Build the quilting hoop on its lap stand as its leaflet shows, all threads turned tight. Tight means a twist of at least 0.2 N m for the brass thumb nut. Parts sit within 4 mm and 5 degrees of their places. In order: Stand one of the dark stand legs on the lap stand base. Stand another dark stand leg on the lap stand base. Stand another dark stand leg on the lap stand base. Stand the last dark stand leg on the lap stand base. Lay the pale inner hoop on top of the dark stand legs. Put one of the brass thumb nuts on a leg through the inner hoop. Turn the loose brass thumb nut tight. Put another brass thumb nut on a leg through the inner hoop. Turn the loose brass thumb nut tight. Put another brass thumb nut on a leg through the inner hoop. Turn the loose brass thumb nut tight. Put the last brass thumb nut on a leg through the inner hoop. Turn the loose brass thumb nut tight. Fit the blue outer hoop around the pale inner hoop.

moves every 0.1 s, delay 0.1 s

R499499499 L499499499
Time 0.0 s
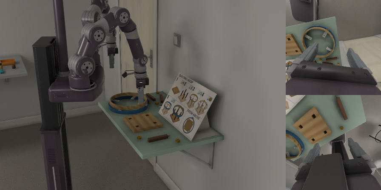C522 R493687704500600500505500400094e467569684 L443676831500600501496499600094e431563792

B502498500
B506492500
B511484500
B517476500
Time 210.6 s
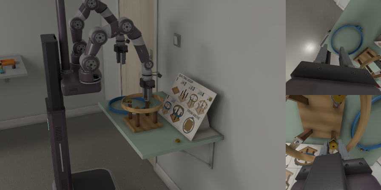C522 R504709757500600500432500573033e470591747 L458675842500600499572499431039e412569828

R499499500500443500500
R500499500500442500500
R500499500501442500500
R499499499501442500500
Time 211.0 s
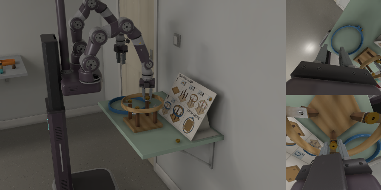C522 R504709757500600499400500501033e470591747 L457675842500600499572499431039e412569828

R499499499500442500500
R499499500500442500500
R499499500500442500500
R499499500500442500500
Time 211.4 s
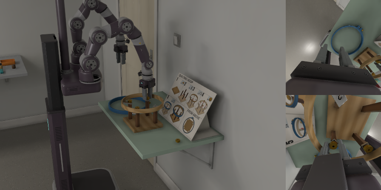C522 R504709757500600500432500426033e470591747 L457675842500600499572499431039e412569828

R499500500500441500500
R499500500500441500500
R499499499500442500500
R499499499500442500500
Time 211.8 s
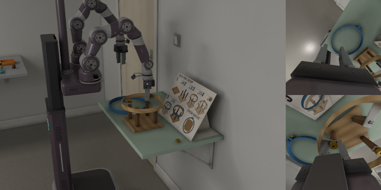C522 R504709757500600499510499401033e470591747 L457675842500600499572499431039e412569828

R499499500500442500500
R499499500500442500500
R499499500500442500500
R500499499500442500500
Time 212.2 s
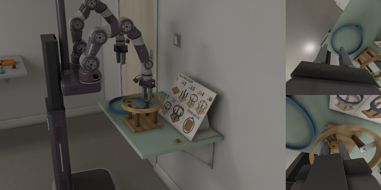C522 R503709757500600500581499441033e470591747 L457675842500600499572499431039e412569828

R500499500500442500500
R499499500500442500500
R499499500500442500500
R499499499500442500500
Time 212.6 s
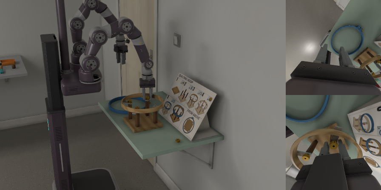C522 R504709757500600500598500520033e470591747 L457675842500600499572499431039e412569828

R499500499500442500500
R499500500500442500500
R499499500500442500500
R499499500501444500500
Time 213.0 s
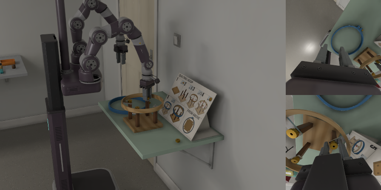C522 R504709757500600499541501591033e470591747 L457675842500600499572499431039e412569828

R499499500501453500500
R499499499500466500500
R500499499500482500500
R500499500500494500500
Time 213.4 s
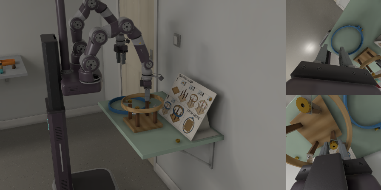C522 R503709757500600500493500600033e470591747 L457675842500600499572499431039e412569828

R499499500500499500500
hold
R499500500500502500467
R499500500500512500500
